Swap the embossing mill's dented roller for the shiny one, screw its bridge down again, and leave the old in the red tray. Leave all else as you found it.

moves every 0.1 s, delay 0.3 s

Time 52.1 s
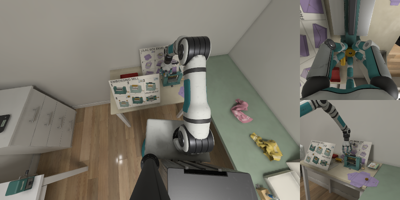C564 R538694416500600500427500431033t500475645i523493645m514520645r486520646l476492645e544568335

R501499499500551500500
R501499499500551500500
R501499499500551500500
R501499498500551500500
R501499499500551501500
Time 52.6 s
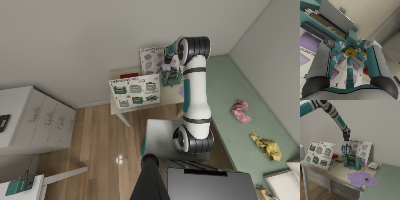C564 R538694416501600500401501511040t500472646i527491646m517523646r484523647l474491646e544569335

R501498499500551501500
R502499499500546500500t500502501i498501500m499499501r501498500l501500501
R501499499500528500500t500505501i494502500m497496501r504495500l504501501
R501499499500510500500t500506500m495493500r503496500l507503500
R501498499500502500500t500506500i495502500m496495500r503496500l505502500
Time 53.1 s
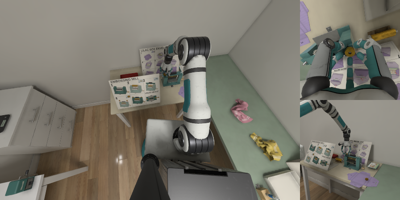C564 R538694416500600499462500593040t500472646i527491647m517523646r484523647l474491646e544569335

Rt500506500i494502500m496495500r503495500l506502500
Rt500502499i498501499m499498499r501498499l502501499
Rt500507495i489503494m493490493r507491494l510503494
Rt500513492i482506489m488483488r511485489l518506489
R501499499t500515491i479506487m486481486r512483487l520507487
